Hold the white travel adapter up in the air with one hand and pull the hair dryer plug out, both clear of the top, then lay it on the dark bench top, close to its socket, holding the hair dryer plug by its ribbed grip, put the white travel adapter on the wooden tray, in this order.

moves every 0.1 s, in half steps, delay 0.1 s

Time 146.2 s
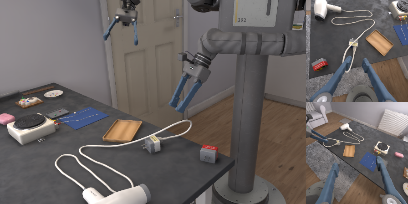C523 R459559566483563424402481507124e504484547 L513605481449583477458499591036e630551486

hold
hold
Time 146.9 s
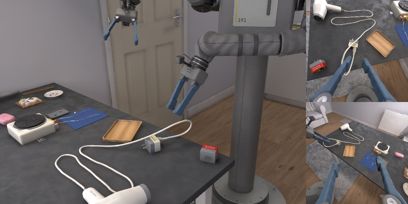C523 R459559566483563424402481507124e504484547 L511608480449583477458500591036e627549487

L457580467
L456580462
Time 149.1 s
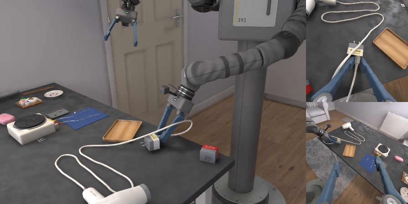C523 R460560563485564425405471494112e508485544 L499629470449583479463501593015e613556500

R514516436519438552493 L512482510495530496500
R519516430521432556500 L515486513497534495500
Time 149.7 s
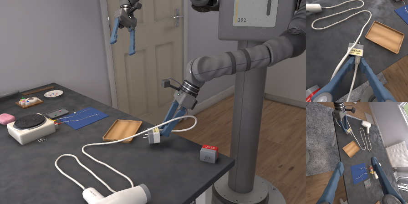C523 R464564547493571430442440445094e521487535 L502625473448584489488505599015e617554496

R537522430512426554493e565508471 L519488515495538493500
R539522434511424553500e566506474 L520488514495538493500
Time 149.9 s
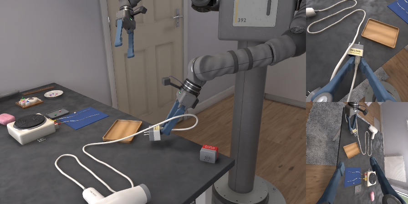C523 R467566541497573432467435431087e526487532 L503624474448585494500508600015e618553494

R540524435512422551492e563506477 L517486514497540495500
R544524437509422552500 L514482514495540496500
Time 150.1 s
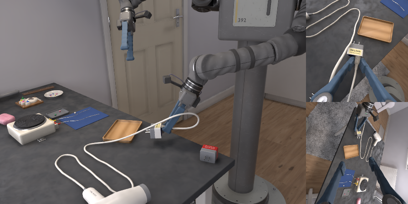C523 R470568535500575434494434425080e532488530 L505623476449586498512509599015e619552493

R544524437508422550500 L513478513495538496500
R541524438505420548500 L512472510495538496500
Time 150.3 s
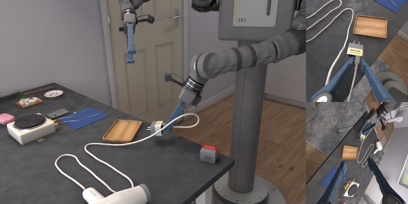C523 R475570528504578438529439426072e540489527 L507621477451587504526510596015e619550492

R535526435503418547500 L509464508495538496500
R532528436502418545500 L505458504497538497500
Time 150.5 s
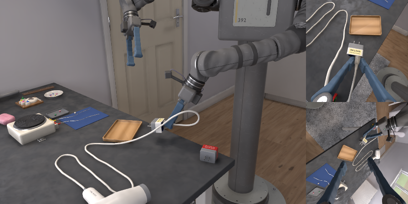C523 R478572523507580440555447435072e544490526 L508619478452588508537512592015e619548491

R530528434502418545500e536510491 L502456504497534500500
R530530434500418544500 L500456503497530500500
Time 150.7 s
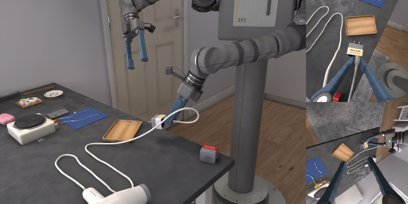C523 R481575517511581443576456452072e547492525 L508615478454588513547512587015e618545491

R529530436499416543500 L500460503497528500500
R531532437498416540500e516494500 L500464500498524499500
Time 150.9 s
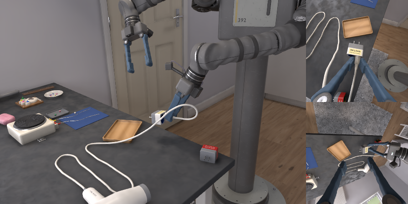C523 R483577513513583445587464467072e548492525 L508612479455588515553513584015e617544491

R529534439495416540500e507486504 L500472500498518499500
R529534439492416538500 L498478499500514500500
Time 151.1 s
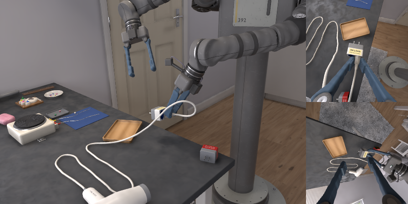C523 R486580506517584449598478497072e550491525 L508608479457588519561513578015e615541492

R528536440491416536500 L500486500500510500500
R527536445491418534500 L500492500
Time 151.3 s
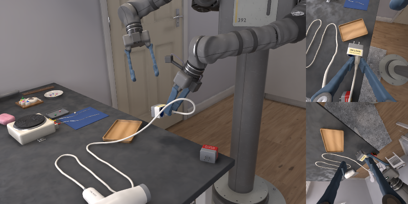C523 R489583501520585452597490523072e551492525 L508607479458588520564513576015e614540493

R526534449490424531500
R523532457493434525500e498514496
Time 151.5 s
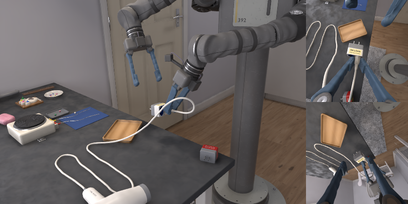C523 R491586497523586454591498541072e551493524 L508606479458588521565513575015e614540493

R519528464492446519500
R513520475493460515500
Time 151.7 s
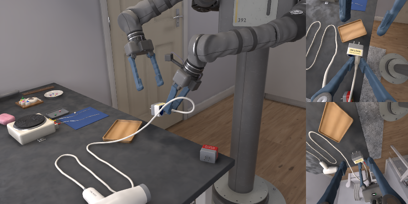C523 R493589493525587457580506559072e551494524 L508606479458588521565513575015e614539493

R510514482494472511500
R503508490498484506500
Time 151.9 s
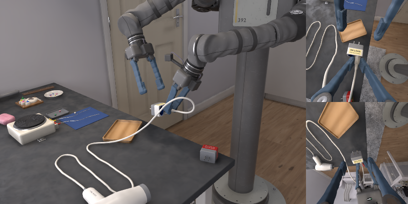C523 R494591490527587459569512571072e550495523 L508606479458588521565513575015e614539493

hold
hold
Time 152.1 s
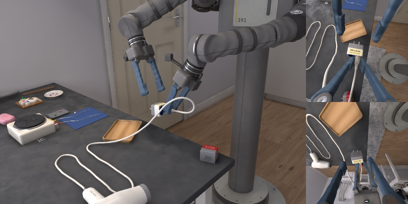C523 R495592489527587460566514574072e550496523 L508606479458588521565513575015e614539493

hold
R504512495
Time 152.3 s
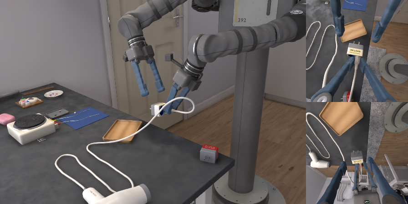C523 R495592489528587460565514575072e550496523 L508606479458588521565513575015e614539493

R509524489500500500500
R516542480
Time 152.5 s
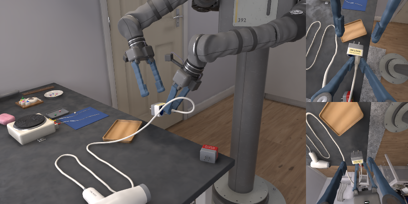C523 R495594488528587460565513575072e550497523 L508606479458588521565513575015e614540493

R519554474
R520558472
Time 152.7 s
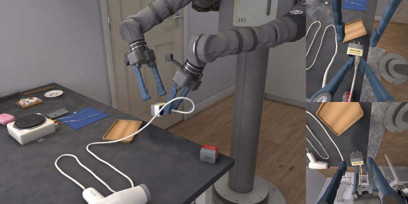C523 R496597487528587460565513575072e551498522 L508606479458588521565513575015e614540493

R519554474
R514544480
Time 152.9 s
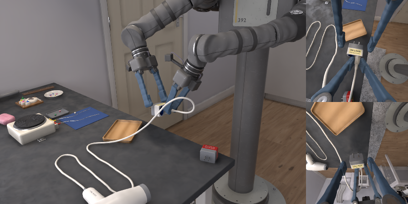C523 R498602484528588460565513575072e551502521 L508606479458588521565513575015e614540493

R510532485
R505518491
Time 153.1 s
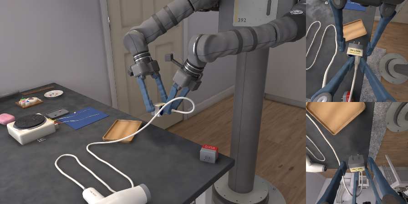C523 R499606482528587460565513575072e552507521 L508606479458588521565513575015e614539493

hold
hold
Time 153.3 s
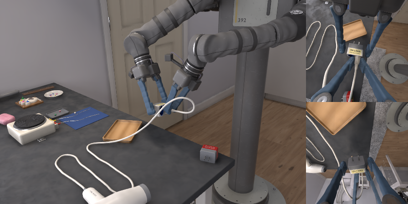C523 R500607482528587460565513575072e553508520 L508606479458588521565513575015e614539493

R500500500500500500460
R500500500500500500460
R500500500500500500460
hold
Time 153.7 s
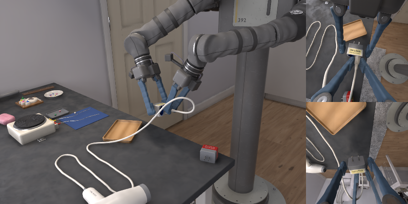C523 R500607482528587460565513575072e553508520 L508606479458588521565513575015e614540493

R500500500500500500460
R500500500500500500460
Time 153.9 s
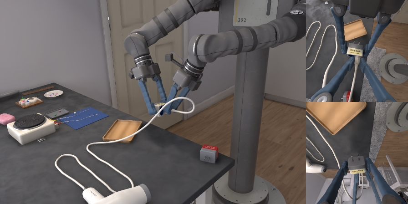C523 R500607482528587460565513575049e553508520 L508606479458588521565513575015e614540493

R500500500500500500490
R500500500500500500490
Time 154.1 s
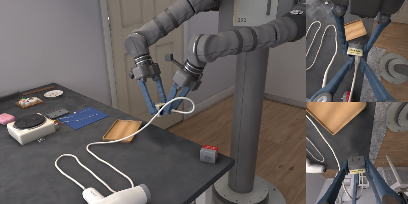C523 R500607482528587460565513575048e553508520 L508606479458588521565513575015e614540493

R500500500500500500490
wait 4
R497500503 L504498495
R495502506 L509498492
R490502510 L514498486
R484502513e482494503 L522496479
